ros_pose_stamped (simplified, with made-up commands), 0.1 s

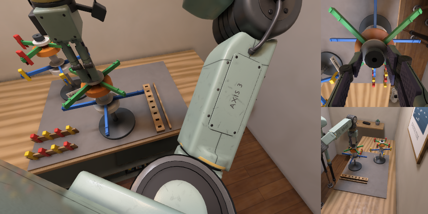R 441 302 312, 1 1 -100, -81 -59 -1, 43. Base. Camera 225 24 538, 56 19 -81, 33 -95 0
pose: {position: {x: 0.4407, y: 0.3022, z: 0.3124}, orientation: {x: -0.891, y: 0.454, z: -0.001, w: 0.007}}
gripper: {position: 0.0425}
base: {forward: 0.0000, left: 0.0000, turn_left: 0.000}

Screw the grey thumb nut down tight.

pose: {position: {x: 0.4404, y: 0.3031, z: 0.3124}, orientation: {x: -0.917, y: 0.400, z: 0.000, w: 0.007}}
base: {forward: 0.0002, left: 0.0001, turn_left: 0.000}
